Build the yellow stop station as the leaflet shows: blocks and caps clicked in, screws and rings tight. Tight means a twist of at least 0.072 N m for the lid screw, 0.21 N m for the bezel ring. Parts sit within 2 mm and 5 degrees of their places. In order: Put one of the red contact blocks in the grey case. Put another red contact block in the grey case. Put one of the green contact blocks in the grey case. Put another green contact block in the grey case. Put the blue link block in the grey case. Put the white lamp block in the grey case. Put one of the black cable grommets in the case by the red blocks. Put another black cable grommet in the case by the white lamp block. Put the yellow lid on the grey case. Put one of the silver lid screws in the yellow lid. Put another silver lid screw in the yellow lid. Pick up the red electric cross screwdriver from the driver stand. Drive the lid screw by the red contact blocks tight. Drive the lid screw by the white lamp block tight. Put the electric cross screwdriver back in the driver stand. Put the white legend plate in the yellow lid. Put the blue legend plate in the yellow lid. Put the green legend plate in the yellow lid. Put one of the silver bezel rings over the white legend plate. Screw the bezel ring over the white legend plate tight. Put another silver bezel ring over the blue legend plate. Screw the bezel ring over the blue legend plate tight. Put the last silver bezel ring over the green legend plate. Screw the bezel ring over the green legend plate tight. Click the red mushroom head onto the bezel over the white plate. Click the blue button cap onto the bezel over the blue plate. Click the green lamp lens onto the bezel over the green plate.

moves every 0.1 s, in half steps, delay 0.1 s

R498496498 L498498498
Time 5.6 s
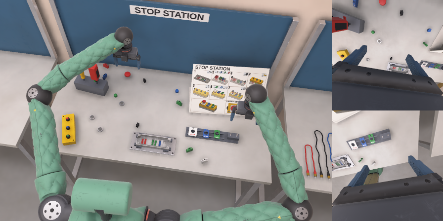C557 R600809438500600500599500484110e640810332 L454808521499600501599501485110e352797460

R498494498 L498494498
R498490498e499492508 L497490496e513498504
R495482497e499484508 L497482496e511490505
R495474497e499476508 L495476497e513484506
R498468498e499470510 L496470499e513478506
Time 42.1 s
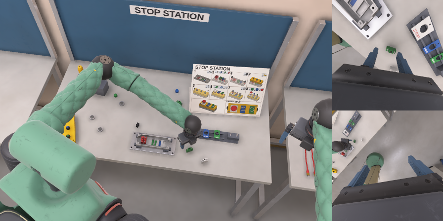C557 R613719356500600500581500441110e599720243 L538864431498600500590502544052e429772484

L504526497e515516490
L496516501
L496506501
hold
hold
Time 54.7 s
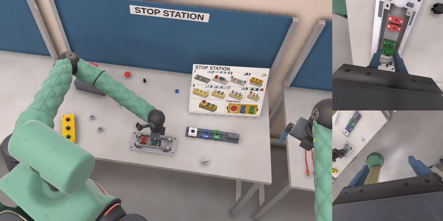C557 R612719356500600500581500441110e599720243 L494866440499600499514501599035e385777494

L496508499
L496502499
L496500501
hold
L498498500
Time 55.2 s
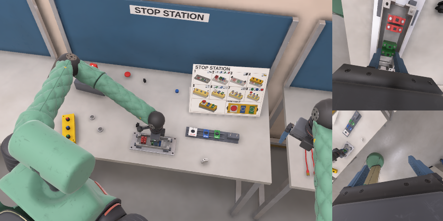C557 R612719356500600500581500441110e599720243 L494869440499600500514501599035e385778494

hold
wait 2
L496502501500498500500
L496508501e510502499
L498506500
L502502502
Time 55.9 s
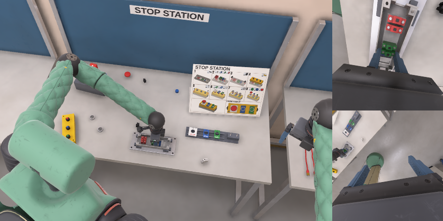C557 R612719356500600500581500441110e599720243 L494870441499600499513501599035e386777493

L498500502
L494500501
L494502499
L495502497
L499500496
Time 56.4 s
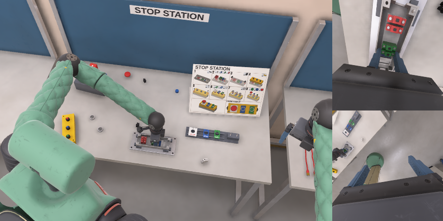C557 R612719356500600500581500441110e599720243 L494871440499600499513501599035e386778493

L502498498
L500500500
L498502502
L498508502
L498512502
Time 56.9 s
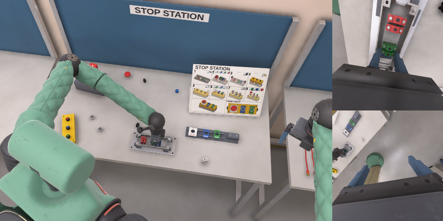C557 R612719356500600500581500441110e599720243 L494871440499600500513500599035e386778493

hold
hold
L498508502
L498506502500500498514
L498504500500500498504
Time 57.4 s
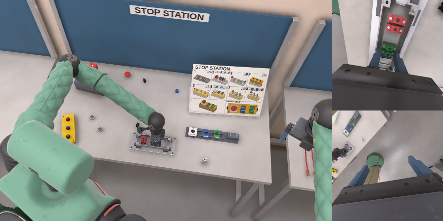C557 R612719356500600500581500441110e599720244 L494871440499600499513501599035e386778493

hold
hold
L498498500
hold
L498494498
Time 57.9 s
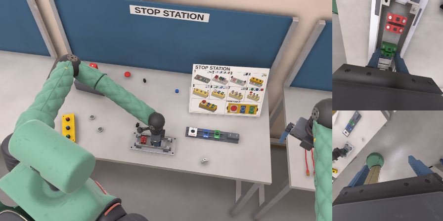C557 R612719356500600500581500441110e599720243 L494872441500600499513501599039e386779493

L498484498
L496474499
L496466499
L496460503500498500500
L487458522500486502500
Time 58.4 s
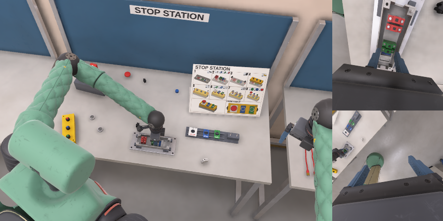C557 R612719356500600500581500441110e599720243 L494865441500600500512500599039e384776494

L476462544501470504511
L468470569499456504500e456478506
L460484587499448504500
L455492595499444506500
L453494598497442508500
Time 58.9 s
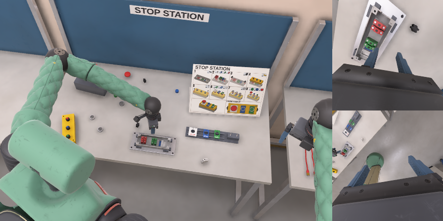C557 R612719356500600500581500441110e599720243 L485859460496600498471501596050e370771495

L455494597495444511500
L453496596495444511500e461496497
L453496598495442509500e465494497
L455496595493444507500e467496497
L453496598493442507500e471500496
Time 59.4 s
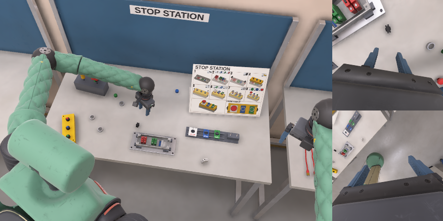C557 R612719356500600500581500441110e599720243 L473859487491599488425501566050e356769494

L453494594493444507500e475504496
L455494593493444505500e477504495
L453498594492442503500e477502495
L453500592492444501500
L450500590494444501500
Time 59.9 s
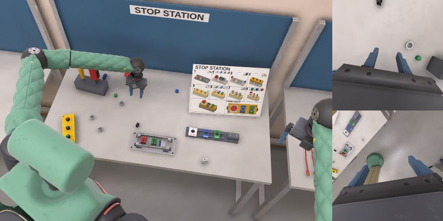C557 R612719356500600500581500441110e599720243 L460858513497597476402501518050e345768492

L446500591496442501500
L442498589498444500500
L440496585500444500500
L433496584500442500500
L430496577500444500500e473496492
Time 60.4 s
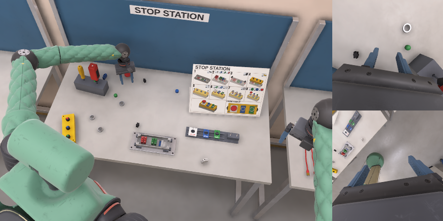C557 R612719356500600500581500441110e599720243 L445858537510596475407500464050e334768489

L421496570502444500500e466492491
L414496559502444500500
L404498548500442500500
L402502538500444500500
L402508534500444500500
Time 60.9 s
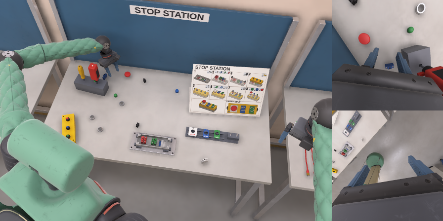C557 R612719356500600500581500441110e599721243 L420859552521596484439500421050e317765482

L423520527502454500500
L445530522502466500500
L473532512500480500500
L492526503
L502516498
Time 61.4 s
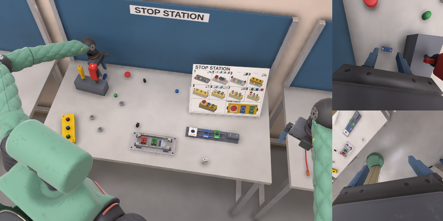C557 R612719356500600500581500441110e599720243 L408866557525596490463500407050e311767479

L497506496
hold
hold
hold
hold
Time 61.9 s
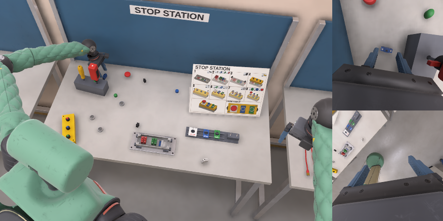C557 R612719356500600500581500441110e599721243 L407867557525596491463500407050e311767478

hold
hold
L502496498
L502496498
hold
